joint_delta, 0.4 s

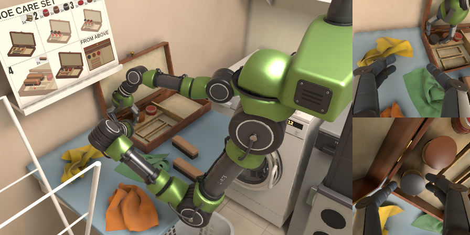R joints -20 56 36 17 -56 153, 772 59 936, 0 0 -100, -74 -67 0, 59, tips 0 -38 145, 12 37 147, -12 38 146. L joints 19 16 112 64 -106 69, 622 237 1039, 68 -26 -69, -31 -95 5, 64, tips 0 41 146, 12 -40 147, -12 -40 147. Torso joints 619. Base. Camera -179 808 1815, 53 -61 -59, -75 -66 -1

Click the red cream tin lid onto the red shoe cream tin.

R504397736487389517501t500500500i500500500m500499500 L475425617440536687501t500501500i500499500m500499500 B500500500
